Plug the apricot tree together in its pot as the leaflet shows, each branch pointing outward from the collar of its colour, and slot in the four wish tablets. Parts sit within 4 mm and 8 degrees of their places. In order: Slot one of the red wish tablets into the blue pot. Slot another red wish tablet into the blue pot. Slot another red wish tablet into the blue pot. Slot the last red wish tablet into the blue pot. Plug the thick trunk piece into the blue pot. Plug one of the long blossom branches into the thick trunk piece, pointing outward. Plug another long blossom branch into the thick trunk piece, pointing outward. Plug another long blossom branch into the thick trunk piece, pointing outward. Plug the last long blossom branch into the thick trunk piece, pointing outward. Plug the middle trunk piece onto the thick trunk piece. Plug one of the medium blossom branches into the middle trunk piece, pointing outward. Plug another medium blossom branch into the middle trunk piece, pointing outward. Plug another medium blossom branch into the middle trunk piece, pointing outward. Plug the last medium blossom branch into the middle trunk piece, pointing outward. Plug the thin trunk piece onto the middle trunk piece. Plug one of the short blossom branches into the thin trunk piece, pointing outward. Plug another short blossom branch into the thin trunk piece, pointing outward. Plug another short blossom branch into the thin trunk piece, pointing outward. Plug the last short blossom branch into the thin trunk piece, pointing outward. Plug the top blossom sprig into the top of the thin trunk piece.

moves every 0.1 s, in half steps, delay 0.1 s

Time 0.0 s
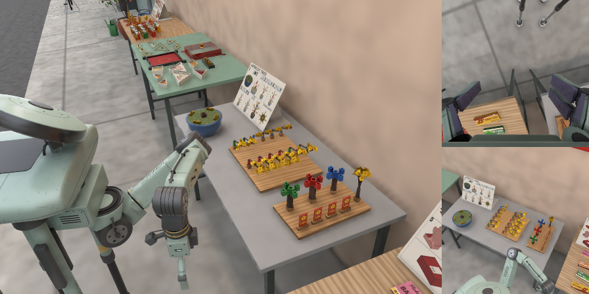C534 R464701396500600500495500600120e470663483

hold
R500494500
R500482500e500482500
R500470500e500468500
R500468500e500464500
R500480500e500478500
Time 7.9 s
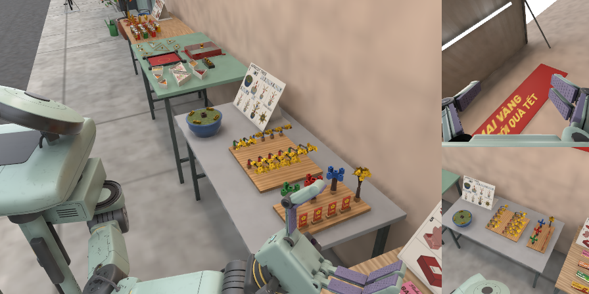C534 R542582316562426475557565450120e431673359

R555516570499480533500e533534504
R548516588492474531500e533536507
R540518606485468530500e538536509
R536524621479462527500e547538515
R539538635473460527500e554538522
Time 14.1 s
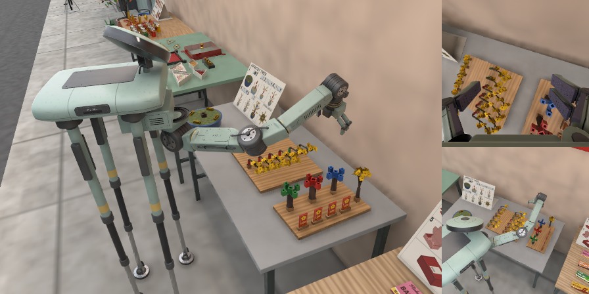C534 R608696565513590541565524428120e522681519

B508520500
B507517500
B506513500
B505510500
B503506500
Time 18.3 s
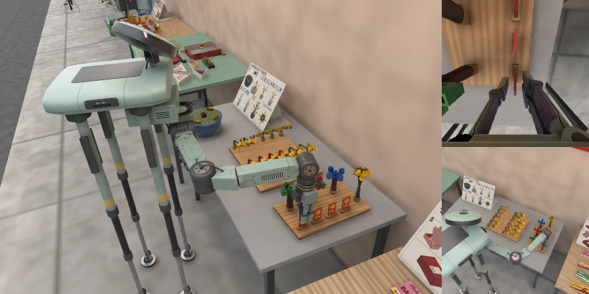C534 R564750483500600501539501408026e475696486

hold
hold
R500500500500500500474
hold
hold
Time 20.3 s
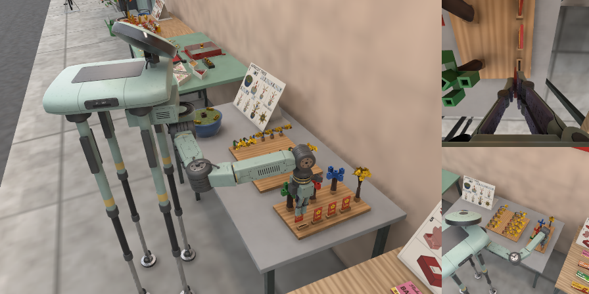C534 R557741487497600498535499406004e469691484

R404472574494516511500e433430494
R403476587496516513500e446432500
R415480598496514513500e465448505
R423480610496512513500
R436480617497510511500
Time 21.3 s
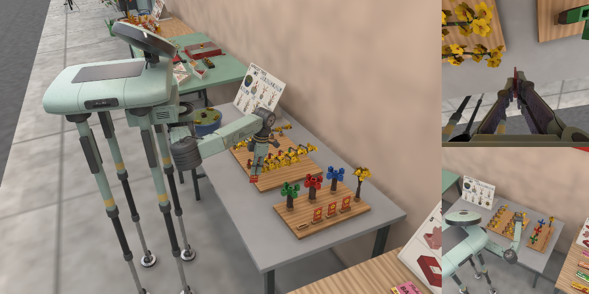C534 R521730541481598491516494402004e465668488

R459484630501506504500e577482528
R459484630501506504500e585486533
R460486629501506504500
R462486630501506501500e599484553
R460486635501506501500e612498563
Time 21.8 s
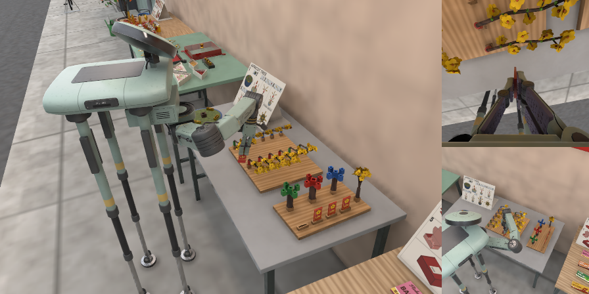C534 R511726574478597490512493401004e487662498

R462488630503506500500e617514573
R460490632503508500500e620520587
R462490633503508500500e611508604
R463490635503510500500e604508616
R464490633503510497500e596516628
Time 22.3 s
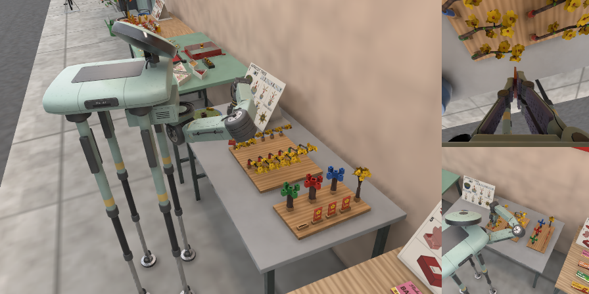C534 R501723607478597492505493400004e515663522

R462492636504510496500e583514638
R463494632504512496500e565512639
R462494636504514496500e552508644
R463494635503514494500e535500644
R464496633504514493500e523508645
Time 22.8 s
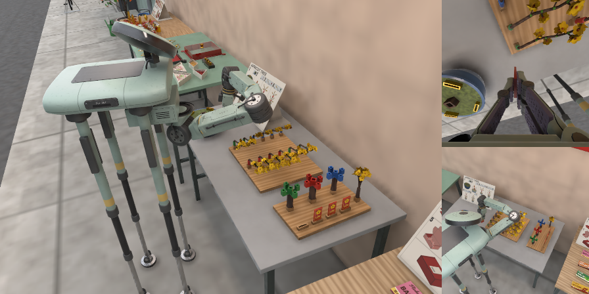C534 R492722641482598495495494400004e532665558

R463496635504516493500e508502646
R464498633506518491500e496500639
R463498632504518490500e486508640
R460500635504520490500e473506639
R460502632503520489500e457492629
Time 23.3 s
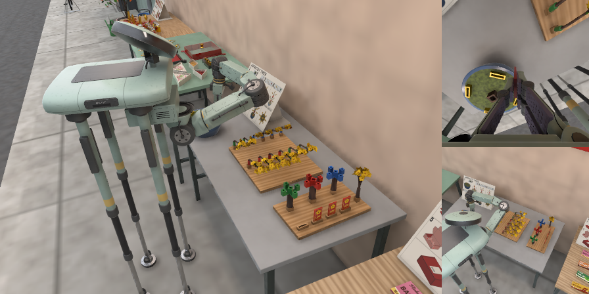C534 R482721674489599498479496402004e530666595

R462502630503522489500e445482622
R462502630503524489500e435486621
R463506623503522489500e433496611
R467510605503520489500
R475512577503516491500
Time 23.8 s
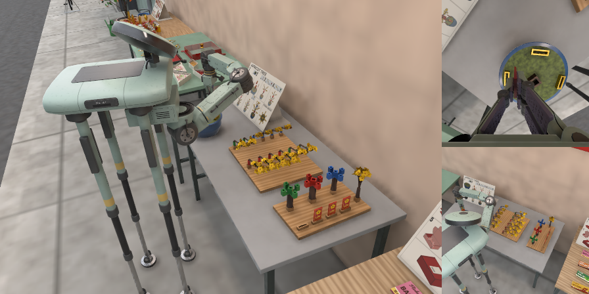C534 R473723705498600499461498408004e514664625

R486512548503510494500
R495508523
R500504508
hold
hold
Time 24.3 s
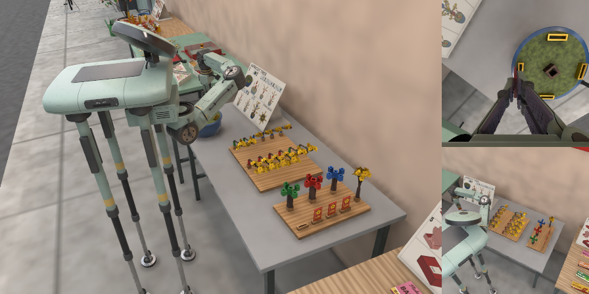C534 R471724712501600500457500410004e510665630

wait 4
R497500494
R497500489
R496502484
R497502486497502500500
R497502489
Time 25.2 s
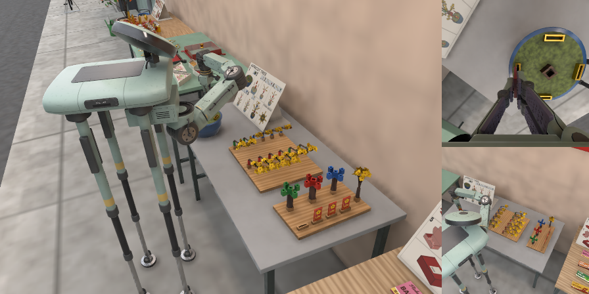C534 R470725709501600500457500410004e511664628

R499502493
R500504497
R500506500
R500510500
R500512500
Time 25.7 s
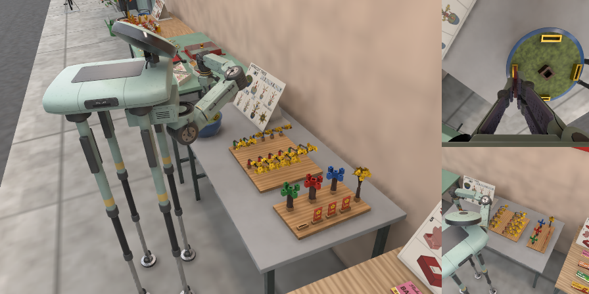C534 R470726708501600499456499410004e511665628

R500514500
R500516500
R500516500
R500516500
hold
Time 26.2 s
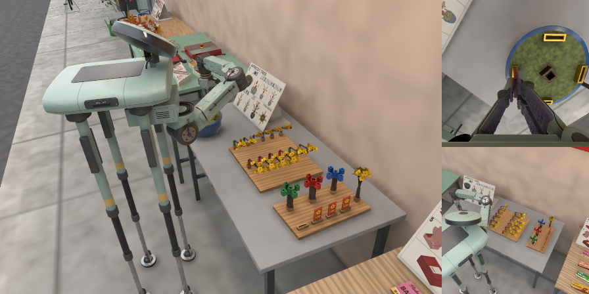C534 R470730708501600499456499410004e512666629

hold
R500504500500500500520
hold
hold
hold
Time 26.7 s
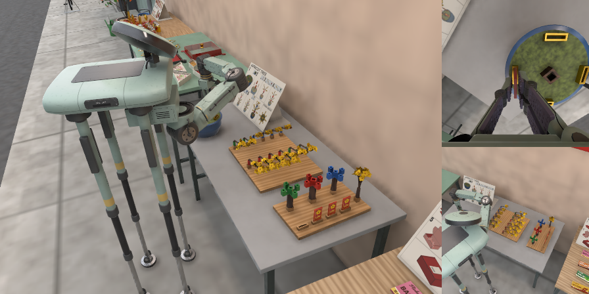C534 R470730708501600499456499410019e512667629

hold
hold
R500498500
R500488500
R500474500
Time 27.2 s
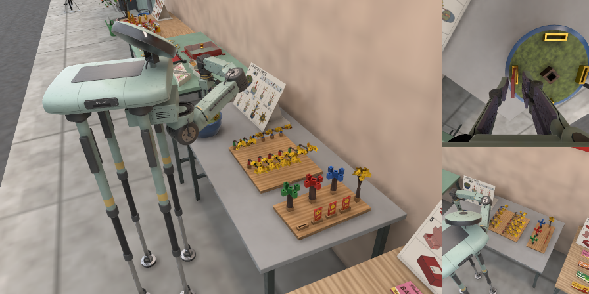C534 R470729708501600499456499410026e512666628

R500462500
R501454499
R513458487500504500500
R529466470499508499500
R552476444497516500500
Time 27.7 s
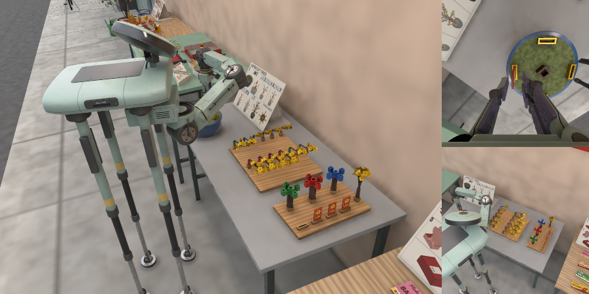C534 R473720705501600499454499411026e512661625

R570480423494524500500
R585484407493528501500
R591488399493530501500e549488396
R588494399493530501500e543494396
R588496396490532502500
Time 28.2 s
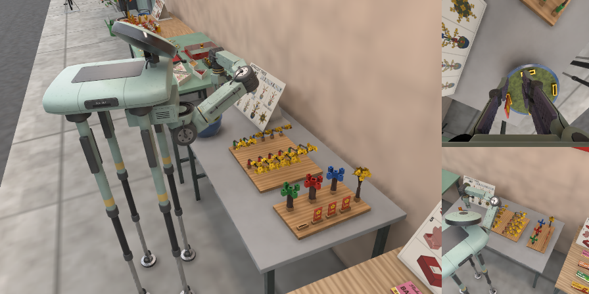C534 R494716682499600494434496425026e524657600

R587498397492530503500
R587500395492532503500
R585502393492532503500
R585502393493532501500e506502394
R584502392493532501500e502504392
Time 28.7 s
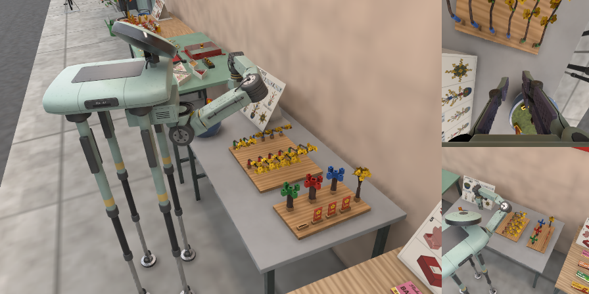C534 R516716655495599489416490447026e529656572

R582502390494534503500e495506397
R581502392494534503500
R581504389494534503500
R578502392496534501500
R578504389496536501500
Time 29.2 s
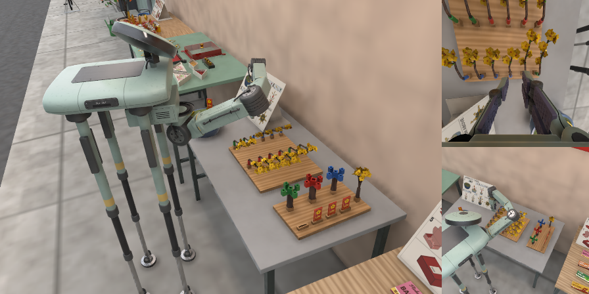C534 R536716627489599488404486474026e525657546

R577504388497536500500e472510420
R575504389497534500500
R575504386497536500500
R573504386499536499500
R573506383499536499500
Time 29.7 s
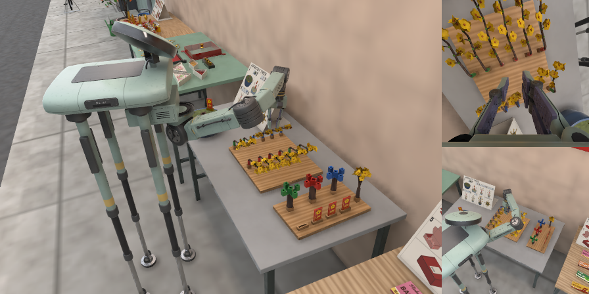C534 R555717598485598491401485506026e517659527

R571506385500536497500
R571508385500538497500e476516456
R568508385500536497500e480518463
R565508385500536497500e483518469
R564508386499536496500
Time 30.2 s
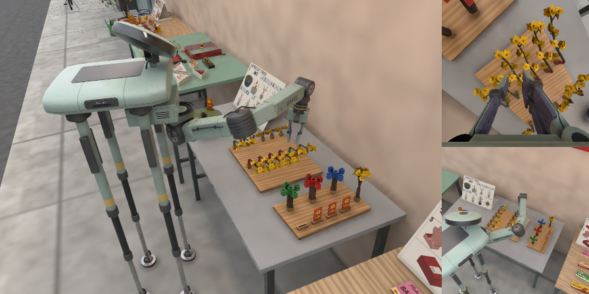C534 R573719568484599497408486538026e511663516

R564508383500538494500
R564510381499538493500
R564512381499538493500
R564516381499538493500
R564522386498538490500
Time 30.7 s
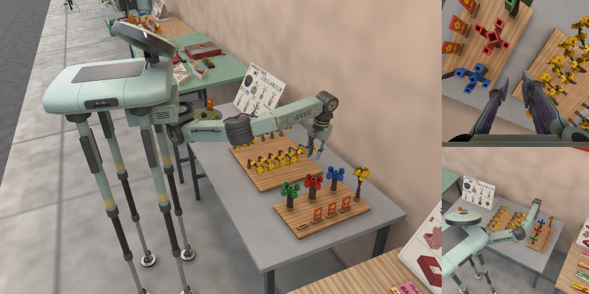C534 R590722538488599502426490566026e510667513

R564528386496538490500
R567536389496538490500
R568546396496538490500
R564554409494536489500
R557556425493532490500
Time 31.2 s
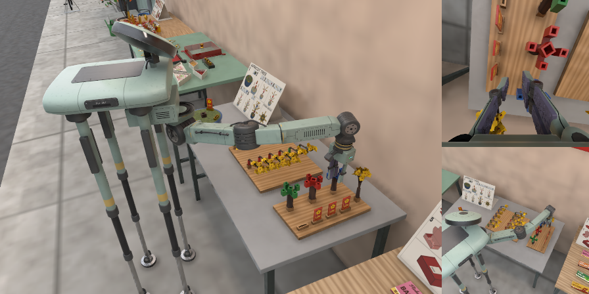C534 R606732510496600503452496588026e519677519

R541548450494522492500
R525538474496512496500
R511518491497504497500
hold
hold
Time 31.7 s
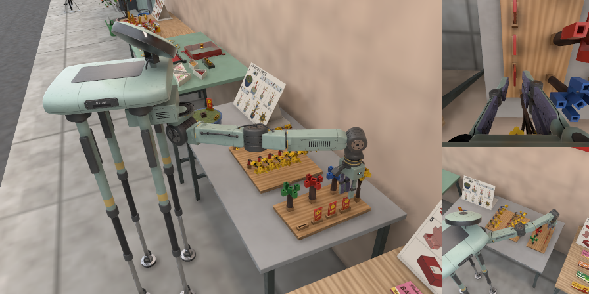C534 R611740502500600500462500592026e524684525

hold
hold
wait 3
R501510501
R501522501
R500538500
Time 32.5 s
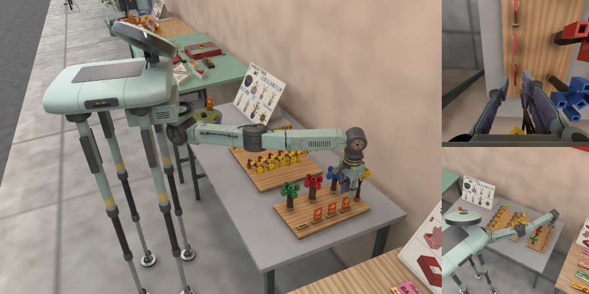C534 R612741503500600500462500592026e524685525

R500546500500502500500
R500540500
R500528500
R500512500
R500504500
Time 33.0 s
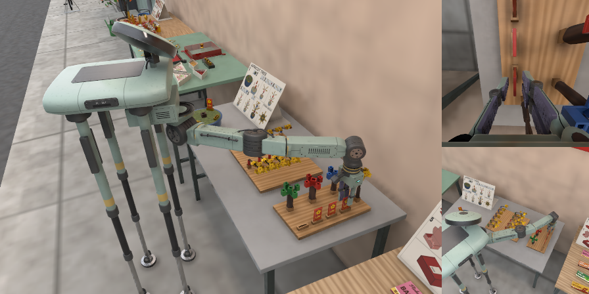C534 R612750503500600500463500593026e524688523

hold
R500500500500500500474
hold
hold
hold
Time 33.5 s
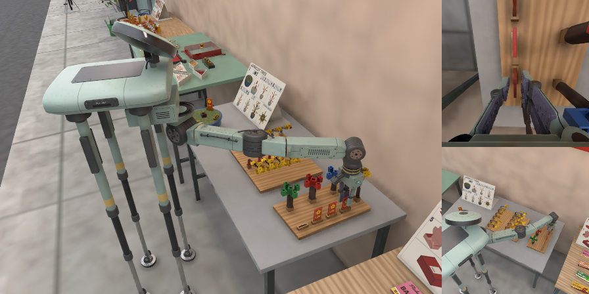C534 R612750503500600500463500593015e524688523

hold
hold
hold
hold
hold
